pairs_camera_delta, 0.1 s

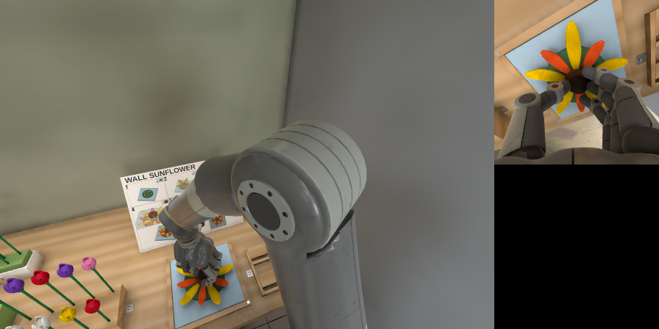R -149 352 677, 6 81 59, 99 4 -15, 29, tips 0 -23 175, 30 18 176, 0 29 178, -30 17 176. Base. Camera 752, 0 -80 -60

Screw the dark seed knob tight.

position x=+1 y=+0 z=+1 rotation rx=+0.3 ry=+20.4 rz=+15.2 grip=-14 thumb thumb_x=+0 thumb_y=+8 thumb_z=-3 index index_x=+0 index_y=+0 index_z=+0 middle middle_x=+0 middle_y=-10 middle_z=-2 ring ring_x=+0 ring_y=+1 ring_z=+0 | base forward=+0 left=+0 turn_left=+0.0
